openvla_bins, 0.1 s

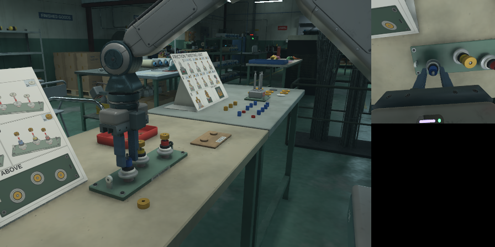R -133 80 664, 0 96 26, 47 -23 85, 32. Base. Camera 326, 0 -96 -27

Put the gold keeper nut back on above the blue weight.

130 118 121 128 109 123 82 128 128 128
